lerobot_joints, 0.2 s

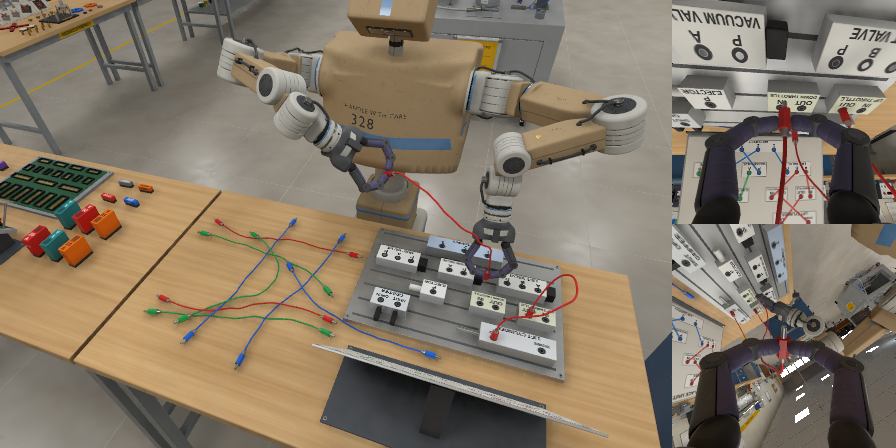R joints 119 8 -104 73 -27 55 39, 388 90 349, -28 73 -62, -83 14 54, 7, tips 0 -12 130, 0 11 129. L joints 112 53 -121 135 -70 -27 87, 379 335 94, 43 7 -90, -14 99 1, 8, tips 0 13 130, 0 -11 130. Torso joints 474. Base. Camera 1088 250 871, -68 -28 -68, -35 94 -4
{"right_j1.pos": 118.5, "right_j2.pos": 7.9, "right_j3.pos": -103.6, "right_j4.pos": 72.5, "right_j5.pos": -27.0, "right_j6.pos": 55.0, "right_j7.pos": 38.9, "right_grip.pos": 5, "right_thumb_x.pos": 0.0, "right_thumb_y.pos": -12.2, "right_thumb_z.pos": 129.7, "right_index_x.pos": 0.0, "right_index_y.pos": 11.2, "right_index_z.pos": 129.2, "left_j1.pos": 112.4, "left_j2.pos": 52.8, "left_j3.pos": -121.4, "left_j4.pos": 135.4, "left_j5.pos": -70.2, "left_j6.pos": -27.3, "left_j7.pos": 86.6, "left_grip.pos": 6, "left_thumb_x.pos": 0.0, "left_thumb_y.pos": 13.2, "left_thumb_z.pos": 129.6, "left_index_x.pos": 0.0, "left_index_y.pos": -11.0, "left_index_z.pos": 129.9, "t1.pos": 474.3, "forward.pos": 0.0, "left.pos": 0.0, "turn_left.pos": 0.0}

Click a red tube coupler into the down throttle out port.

{"right_j1.pos": 117.7, "right_j2.pos": 6.2, "right_j3.pos": -106.2, "right_j4.pos": 75.1, "right_j5.pos": -22.2, "right_j6.pos": 45.9, "right_j7.pos": 29.1, "right_grip.pos": 0, "right_thumb_x.pos": 0.0, "right_thumb_y.pos": 0.4, "right_thumb_z.pos": 122.9, "right_index_x.pos": 0.0, "right_index_y.pos": -12.8, "right_index_z.pos": 107.4, "left_j1.pos": 110.6, "left_j2.pos": 55.8, "left_j3.pos": -121.1, "left_j4.pos": 127.7, "left_j5.pos": -68.1, "left_j6.pos": -26.8, "left_j7.pos": 84.1, "left_grip.pos": 0, "left_thumb_x.pos": 0.0, "left_thumb_y.pos": -2.4, "left_thumb_z.pos": 119.2, "left_index_x.pos": 0.0, "left_index_y.pos": 13.1, "left_index_z.pos": 112.6, "t1.pos": 474.2, "forward.pos": 0.0, "left.pos": 0.1, "turn_left.pos": 0.0}
